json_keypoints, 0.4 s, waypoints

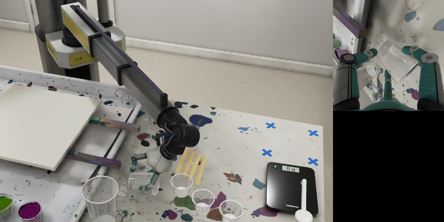R 923 -96 64, -35 -45 -82, 63 53 -56, 68, tips 0 -37 146, 39 21 146, -39 21 146. Camera 1823 -508 1105, -69 39 -61, 49 87 1
{"arm": {"points": [964.9, -41.8, 162.3, 895.3, -119.3, 88.4, 950.9, -72.8, 39.2], "thumb": [0.0, -37.0, 145.6], "index": [39.0, 20.6, 146.2], "middle": [-39.1, 20.7, 146.2]}}

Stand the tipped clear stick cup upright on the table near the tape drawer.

{"arm": {"points": [965.4, -41.5, 198.2, 900.5, -115.4, 120.4, 946.2, -76.6, 79.3], "thumb": [0.0, -36.7, 145.6], "index": [33.1, 19.4, 145.2], "middle": [-33.1, 19.3, 145.2]}}
